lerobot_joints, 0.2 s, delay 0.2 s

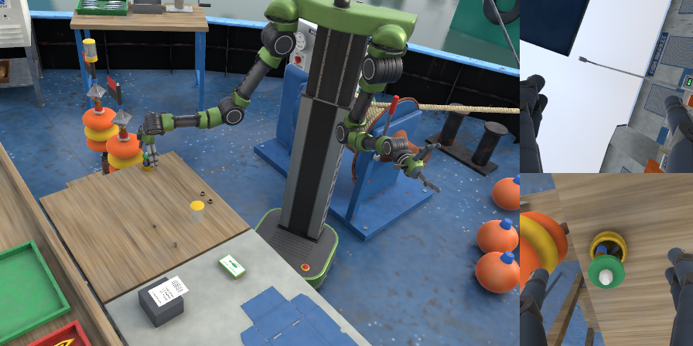R joints 45 24 69 -41 -80 -102, 426 -670 880, 0 -6 -100, 50 87 -5, 126, tips 0 -75 145, 12 74 147, -12 74 147. L joints 44 -20 141 1 -35 -1, 403 523 1298, 59 55 59, 43 40 -81, 126, tips 0 75 145, 12 -74 147, -12 -74 147. Torso joints 706. Base. Camera 1775 412 2178, -73 -28 -63, -43 90 10
{"right_j1.pos": 44.6, "right_j2.pos": 24.1, "right_j3.pos": 68.6, "right_j4.pos": -41.3, "right_j5.pos": -80.5, "right_j6.pos": -101.6, "right_grip.pos": 100, "right_thumb_x.pos": 0.0, "right_thumb_y.pos": -74.8, "right_thumb_z.pos": 145.4, "right_index_x.pos": 11.5, "right_index_y.pos": 73.9, "right_index_z.pos": 146.7, "right_middle_x.pos": -11.5, "right_middle_y.pos": 73.9, "right_middle_z.pos": 146.6, "left_j1.pos": 43.7, "left_j2.pos": -20.4, "left_j3.pos": 140.9, "left_j4.pos": 1.1, "left_j5.pos": -34.7, "left_j6.pos": -0.9, "left_grip.pos": 100, "left_thumb_x.pos": 0.0, "left_thumb_y.pos": 75.2, "left_thumb_z.pos": 145.4, "left_index_x.pos": 11.5, "left_index_y.pos": -74.1, "left_index_z.pos": 146.5, "left_middle_x.pos": -11.5, "left_middle_y.pos": -74.1, "left_middle_z.pos": 146.5, "t1.pos": 706.1, "forward.pos": 0.0, "left.pos": 0.0, "turn_left.pos": 0.0}

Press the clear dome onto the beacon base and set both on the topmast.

{"right_j1.pos": 44.4, "right_j2.pos": 23.0, "right_j3.pos": 76.5, "right_j4.pos": -40.4, "right_j5.pos": -85.0, "right_j6.pos": -105.8, "right_grip.pos": 90, "right_thumb_x.pos": 0.0, "right_thumb_y.pos": -62.8, "right_thumb_z.pos": 145.4, "right_index_x.pos": 11.5, "right_index_y.pos": 61.9, "right_index_z.pos": 146.7, "right_middle_x.pos": -11.5, "right_middle_y.pos": 62.0, "right_middle_z.pos": 146.6, "left_j1.pos": 43.7, "left_j2.pos": -20.4, "left_j3.pos": 140.9, "left_j4.pos": 1.1, "left_j5.pos": -34.7, "left_j6.pos": -0.9, "left_grip.pos": 100, "left_thumb_x.pos": 0.0, "left_thumb_y.pos": 75.2, "left_thumb_z.pos": 145.4, "left_index_x.pos": 11.5, "left_index_y.pos": -74.1, "left_index_z.pos": 146.5, "left_middle_x.pos": -11.5, "left_middle_y.pos": -74.1, "left_middle_z.pos": 146.5, "t1.pos": 706.1, "forward.pos": 0.1, "left.pos": -0.1, "turn_left.pos": 0.0}
